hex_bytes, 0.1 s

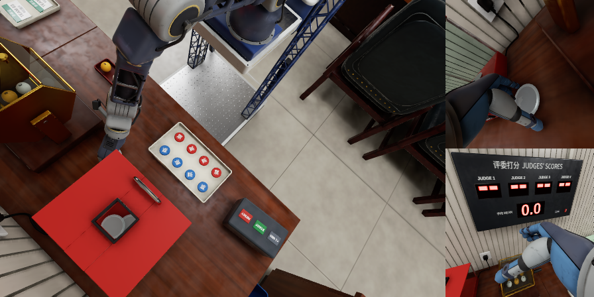R -240 242 460, 5 59 -81, -98 -12 -15, 81, tips 13 -10 103, 18 89 104, 3 90 105, -11 90 102. L -175 803 218, 0 100 0, 35 0 94, 54, tips 13 6 105, 12 -85 105, 6 -36 62, -8 -34 55. Camera 1616, 22 92 31, 97 -23 0

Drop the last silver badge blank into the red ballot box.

800800800800800800000800800800800800800800800800800800800803806800800800800555800800800800800800800800800800800800
